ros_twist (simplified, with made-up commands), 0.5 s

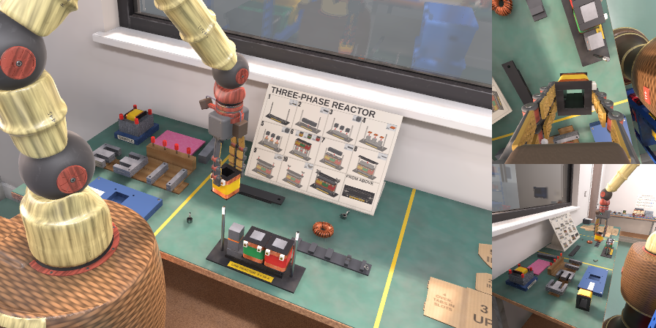R 414 -143 195, 1 0 -100, -97 24 -1, 54. Base. Camera -445 -601 878, 75 35 -56, 46 -89 6

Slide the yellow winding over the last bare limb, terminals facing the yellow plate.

twist: {linear: {x: -0.130, y: -0.125, z: 0.033}, angular: {x: 0.00, y: 0.01, z: 0.46}}
gripper: {position: 0.045}
cmd_vel: {linear: {x: 0.000, y: 0.000}, angular: {z: 0.000}}
